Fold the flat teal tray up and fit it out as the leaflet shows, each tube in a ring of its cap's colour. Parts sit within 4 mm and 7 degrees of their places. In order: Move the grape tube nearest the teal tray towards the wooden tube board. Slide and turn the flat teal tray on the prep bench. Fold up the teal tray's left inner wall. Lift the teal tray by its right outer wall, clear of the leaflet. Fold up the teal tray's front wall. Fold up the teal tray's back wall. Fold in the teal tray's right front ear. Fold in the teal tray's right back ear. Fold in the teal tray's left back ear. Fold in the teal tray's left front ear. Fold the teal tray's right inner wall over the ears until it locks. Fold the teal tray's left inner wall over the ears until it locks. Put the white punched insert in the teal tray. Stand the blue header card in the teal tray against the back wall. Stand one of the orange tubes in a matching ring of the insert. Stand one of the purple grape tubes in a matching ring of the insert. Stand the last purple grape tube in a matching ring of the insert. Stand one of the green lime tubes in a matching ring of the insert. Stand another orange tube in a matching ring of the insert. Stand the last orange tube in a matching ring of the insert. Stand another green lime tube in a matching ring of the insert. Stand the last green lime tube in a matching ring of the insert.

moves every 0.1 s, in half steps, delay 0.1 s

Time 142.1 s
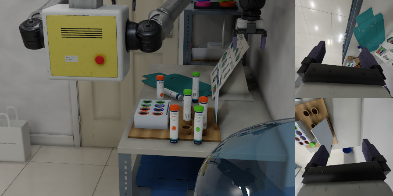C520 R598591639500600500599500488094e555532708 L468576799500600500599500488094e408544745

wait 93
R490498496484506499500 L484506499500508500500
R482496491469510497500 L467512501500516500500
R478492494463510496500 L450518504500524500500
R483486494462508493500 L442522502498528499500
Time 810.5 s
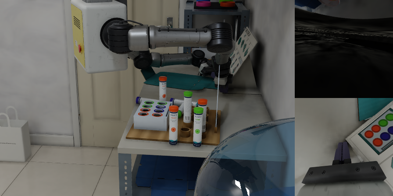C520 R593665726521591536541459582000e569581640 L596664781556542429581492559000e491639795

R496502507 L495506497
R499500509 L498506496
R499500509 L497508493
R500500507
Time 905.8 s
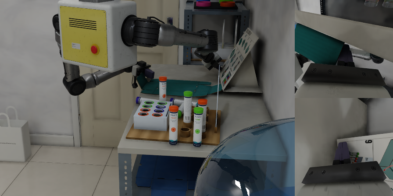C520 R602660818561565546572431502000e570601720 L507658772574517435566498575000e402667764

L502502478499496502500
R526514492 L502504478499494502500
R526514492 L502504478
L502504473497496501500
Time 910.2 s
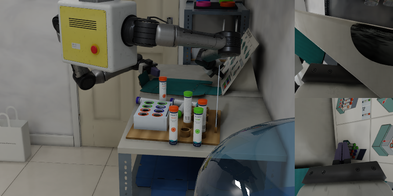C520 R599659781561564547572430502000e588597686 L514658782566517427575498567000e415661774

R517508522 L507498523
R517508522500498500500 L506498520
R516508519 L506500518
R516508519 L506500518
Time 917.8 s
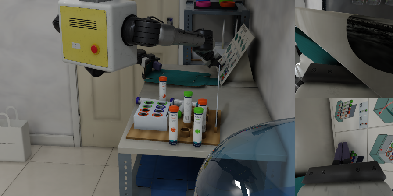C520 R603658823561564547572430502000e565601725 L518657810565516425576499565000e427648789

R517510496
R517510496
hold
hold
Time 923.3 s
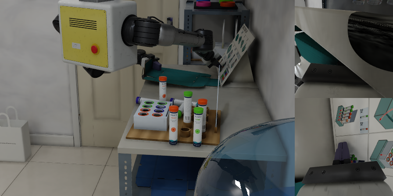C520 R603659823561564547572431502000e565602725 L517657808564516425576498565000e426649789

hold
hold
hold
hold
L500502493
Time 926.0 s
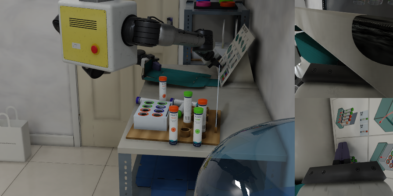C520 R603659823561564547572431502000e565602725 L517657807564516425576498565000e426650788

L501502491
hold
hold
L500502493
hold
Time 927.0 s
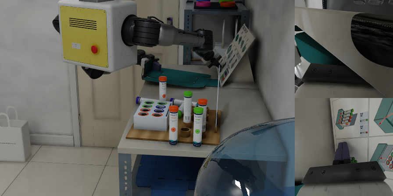C520 R603659823560564547572431502000e565602725 L517657806564516425576498565000e425650788

hold
hold
hold
hold
hold
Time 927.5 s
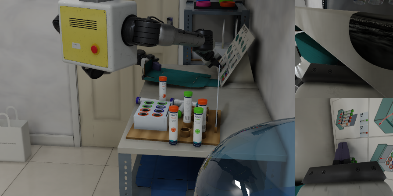C520 R603659823561564547572431502000e564602725 L517657806564516425576498565000e425650788

hold
hold
R517506499 L500502493
R517504499 L499502490
R518502497 L500502488
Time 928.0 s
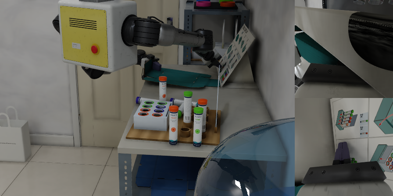C520 R603659823560565547572431502000e564601725 L517657806564516425576498565000e425651787

R518500497 L500502488
R520498498 L502502489
R521496501 L502502489
R521496501 L502502489
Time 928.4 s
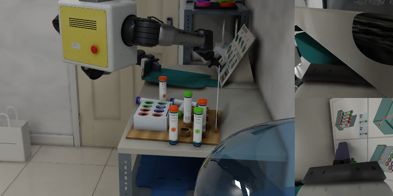C520 R603658823560565547573431502000e565601725 L517657805564516425576498565000e425651787

R522494502
R522494502 L503502492
R521492501 L504502490
R521492501 L504502490
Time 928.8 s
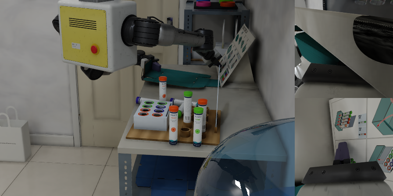C520 R603658823560565547573431502000e565601724 L516657804564516425576498565000e424652786

R520492503 L504500490
hold
hold
R517496503
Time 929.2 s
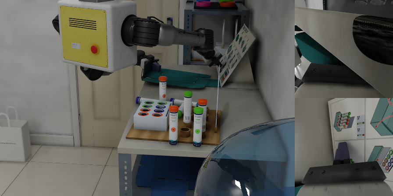C520 R604657823560565546573431502000e565600724 L516657803564516425576498565000e424652786

hold
hold
hold
hold
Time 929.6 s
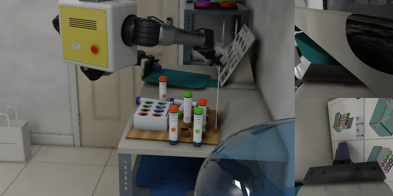C520 R604656823560565547572431502000e565600724 L517657803564516425576499565000e424652786

hold
hold
hold
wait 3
R512502500 L500502496
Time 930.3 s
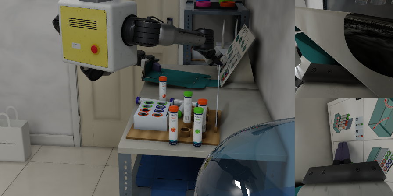C520 R605656823560564547572431502000e565600725 L517657803565516425576499565000e424652786

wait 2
R513504498 L500500493
hold
L500502493
R514506500 L500502493
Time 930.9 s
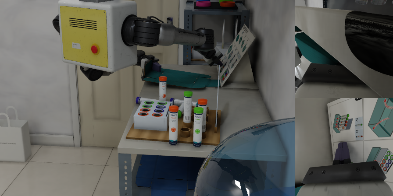C520 R605656823560564547572431502000e566600724 L517657802564516425576499565000e424653785

L500502493
L500502493
L498502492
hold
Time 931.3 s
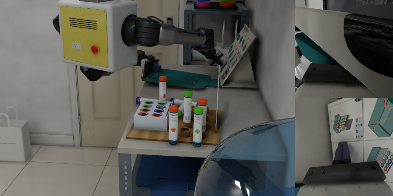C520 R605655823561564547572430502000e566600724 L517657802565516425576499565000e423653785

L500502493
hold
L500500493
L500500493
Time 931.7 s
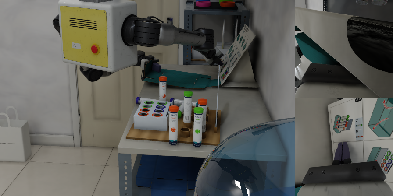C520 R605655823561564547572430502000e566600724 L516657801565516425576499565000e423653785

L500500493
L500502493
R509510496500500500500 L500502493
L501500491
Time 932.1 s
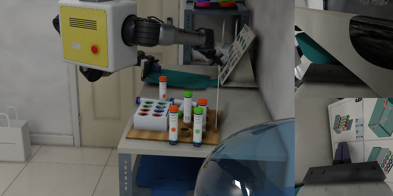C520 R605655823561564547572430502000e566600724 L516657801564516425576499565000e422654784

hold
R510510499
hold
hold
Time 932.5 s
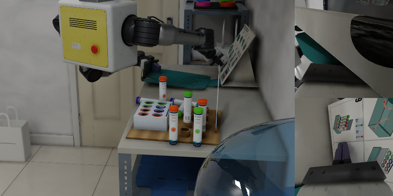C520 R605655823561564547571430502000e566600724 L516657800564516425576499565000e422654784

hold
hold
hold
hold
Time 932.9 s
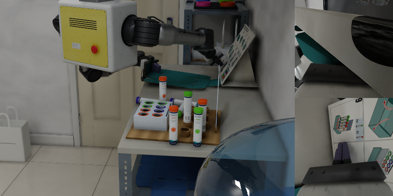C520 R605655823561564547571430502000e565600725 L516657800565516425576499565000e422654784

hold
hold
hold
L501502494
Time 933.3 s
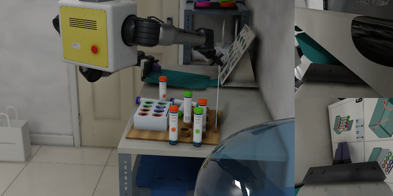C520 R605656823561564547572430502000e565600724 L516657800565516425576499565000e422654784

R511510497 L501502491
hold
L501500491
R514510497
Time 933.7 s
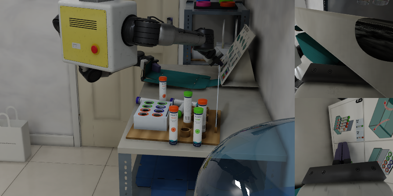C520 R605656823561564547572430502000e565600725 L516657799565516425576499565000e422654784

L503502492
L502502489
R517512496
L502500489
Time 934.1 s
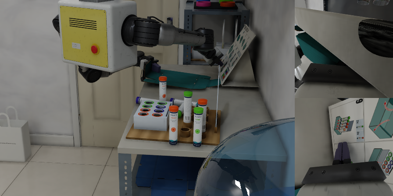C520 R605656823561564547572430502000e566600724 L516657799564516425576499565000e421655783

hold
L504500490
L502502489
L502502489
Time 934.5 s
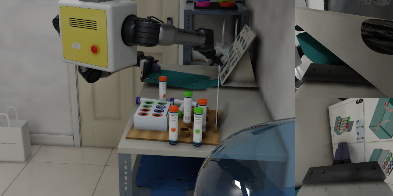C520 R605656823561564547572430502000e566600724 L516657798564516425576499565000e421655783

L502502489
hold
L505500489
L503500488
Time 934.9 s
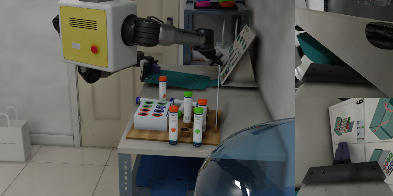C520 R605656823561564547572430502000e566600724 L515657797564516425576499565000e421655782

hold
L502502489
hold
L502502489
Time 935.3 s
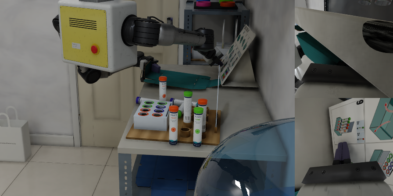C520 R605656823561564547572430502000e566600724 L515657796564516425576500565000e420656782

L503500492
hold
hold
hold
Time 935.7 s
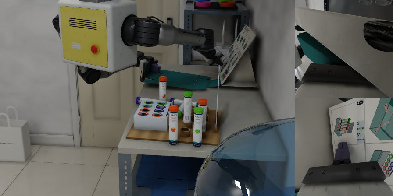C520 R605656823561564547572430502000e565600725 L515657796564516425576499565000e420656782

hold
hold
hold
hold
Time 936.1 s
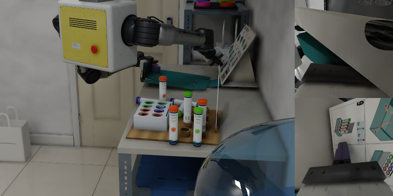C520 R605656823561564547572431502000e565600725 L515657796564516425576499565000e420656782

hold
hold
hold
hold
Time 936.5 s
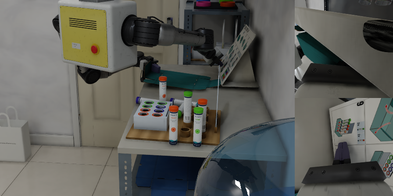C520 R605656823561564547572431502000e565600725 L515657796564516425576499565000e420656782

L503502492
L502502489
L503502488
L502500489
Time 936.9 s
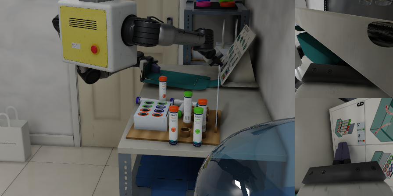C520 R605656823561564547572431502000e565600725 L515657795564516425576499565000e420656781

L502500489
L503500488
L503502488
L503502488
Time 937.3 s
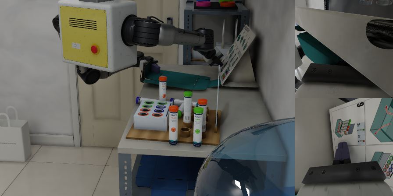C520 R605656823561564547572430502000e565600725 L515657794564516425576499565000e419657781

L503500488
L503500488
hold
L504502490
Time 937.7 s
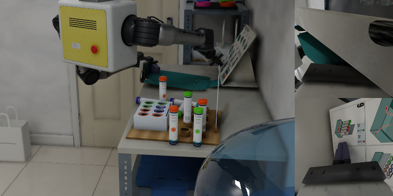C520 R605656823561564547572430502000e565600725 L515657794564516425576499565000e419657781

hold
hold
hold
hold
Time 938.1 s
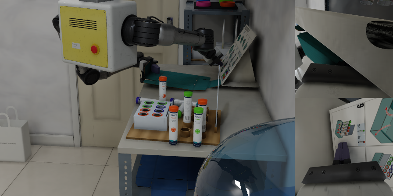C520 R605656823561564547572430502000e565600724 L515657793564516425576499565000e419657780

hold
hold
hold
hold
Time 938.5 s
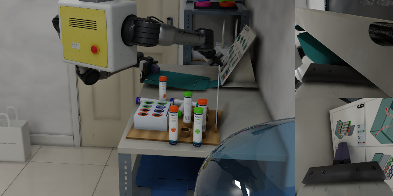C520 R605656823561564547572431502000e565600725 L515657793564516425576499565000e419657780

hold
hold
hold
hold
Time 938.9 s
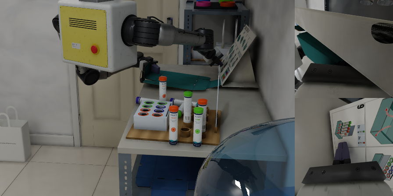C520 R605656823561564547572431502000e565600725 L515657793564516425576499565000e419657780

hold
L503502492
L504502490
L502502489
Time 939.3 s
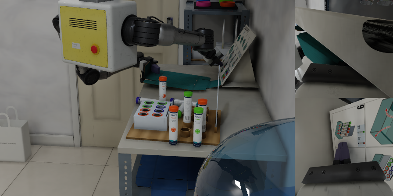C520 R605656823561564547572431502000e565600725 L515657793564516425576499565000e419657780

L502500489
L503500488
L503502488
L503502488
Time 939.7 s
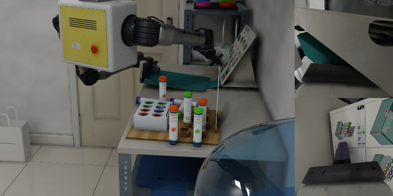C520 R605656823561564547572430502000e566600724 L515657792564516425576499565000e418658780

L503502488
R518510497 L503502488
L504502486
hold
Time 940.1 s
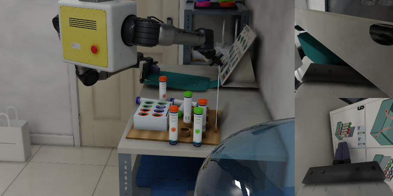C520 R605656823561564547572431502000e566600724 L514657791564516425576500565000e418658779

hold
hold
R506500499500500500500 L504500498500500500500
L502500497500500500500
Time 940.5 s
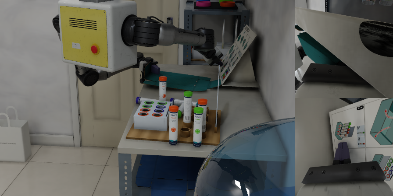C520 R605655823561564546572431502000e566600724 L515657790564515425576500565000e418658779

hold
hold
L504500498
hold
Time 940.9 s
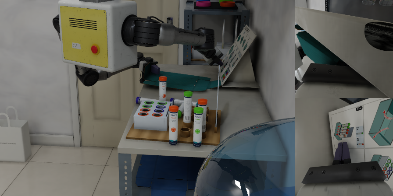C520 R605655822561564546572431502000e566600724 L515657790564515425576500565000e418658779

L504500498
hold
hold
hold
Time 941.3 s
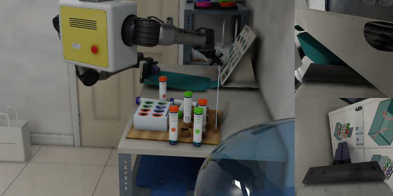C520 R605655822561564546572430502000e566600724 L515657791564515425576500565000e418658779

hold
hold
hold
hold
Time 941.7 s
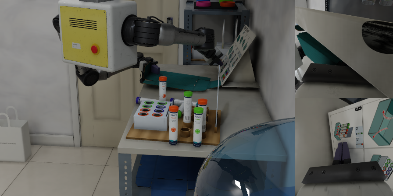C520 R605655822561564546572430502000e566600724 L515657791564515425576500565000e418658779

R504506500 L501500494
R506506501
L503502492
R507506500
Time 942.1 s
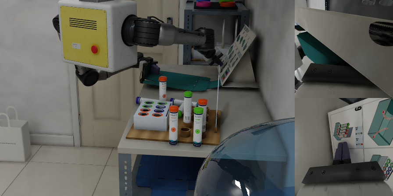C520 R605655822561564546572430502000e566600724 L514657790564515425576500565000e418658779

L503500492
R507508500
R509506501 L503500492
R510506499
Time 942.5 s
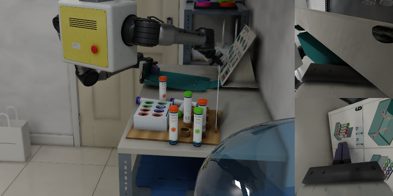C520 R605655822561564546572430502000e566600724 L514657790564515425576500565000e418658779

L503500492
L504500490
L504502490
hold
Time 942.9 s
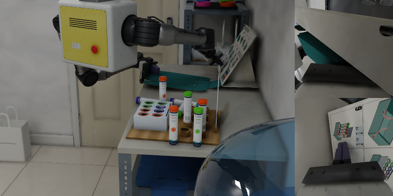C520 R605655822561564546572430502000e566600724 L514657790564515425576500565000e418658779

L504500490
R506500499500500500500 L504500498500500500500
hold
hold
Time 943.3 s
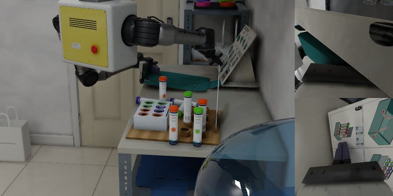C520 R605655822562564545572430501000e566599724 L514657790564515424577500564000e418658779

hold
hold
L501500498
hold
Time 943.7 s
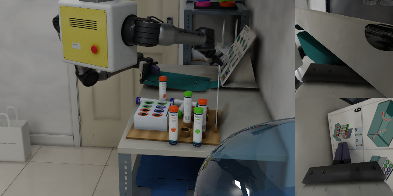C520 R605655822562564545572430501000e566600724 L514657790564515424576500564000e418658779

hold
hold
hold
hold
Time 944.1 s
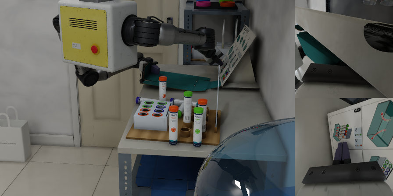C520 R605655822562564545572430501000e566599724 L514657790564515424576500564000e418658779

hold
hold
hold
hold
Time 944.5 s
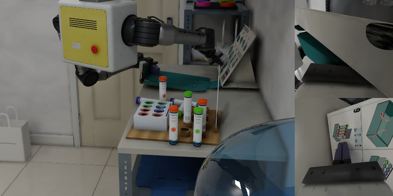C520 R605654822562564545572430501000e566599724 L514657790564515424576500564000e418658779

hold
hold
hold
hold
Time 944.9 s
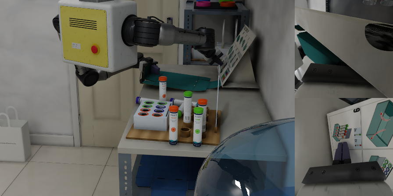C520 R605654822562564545572430501000e566599724 L514657790564515424577500564000e418658779

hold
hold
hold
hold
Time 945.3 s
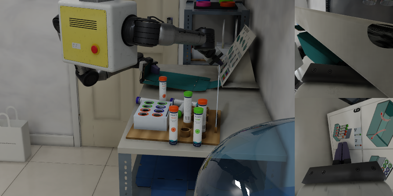C520 R605654822562564545572430501000e566599724 L514657790564515424576500564000e418658779

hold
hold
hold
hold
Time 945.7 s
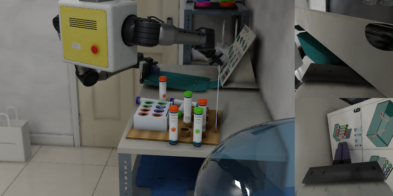C520 R605654822562564545572430501000e566599724 L514657790564515424576500564000e418658779

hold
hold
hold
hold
